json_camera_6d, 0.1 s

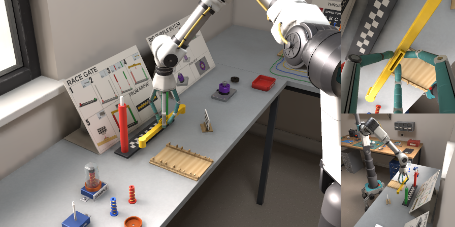R -23 32 1595, -1 86 51, 86 27 -44, 23, tips 0 -17 201, 15 10 200, -16 9 200. Base. Camera 957, 1 -86 -51
{"arm": {"position": [-0.023, 0.032, 1.595], "rotation": [0.512, -0.439, 0.738, 0.859, 0.268, -0.437], "gripper": 0.023, "thumb": [0.000, -0.017, 0.201], "index": [0.015, 0.010, 0.200], "middle": [-0.016, 0.009, 0.200]}, "base": [0.000, 0.000, 0.000]}

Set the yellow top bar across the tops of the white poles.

{"arm": {"position": [-0.023, -0.027, 1.564], "rotation": [0.512, -0.437, 0.739, 0.859, 0.264, -0.439], "gripper": 0.008, "thumb": [0.000, -0.007, 0.198], "index": [0.012, 0.002, 0.198], "middle": [-0.015, 0.002, 0.199]}, "base": [0.000, 0.000, 0.000]}
